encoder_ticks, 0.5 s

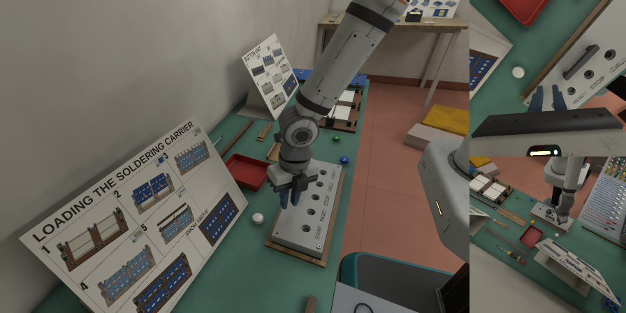R joints -20 35 118 0 25 71, 496 161 875, 2 1 -100, -78 -62 -2, 18. Torso joints 539. Base. Camera 451 613 1370, 30 -73 -61, -94 -33 -6
1818,2451,3393,2053,2337,2857,18,539,0,0,2048

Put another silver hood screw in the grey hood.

1953,2475,3335,2056,2373,2478,18,539,0,0,2048
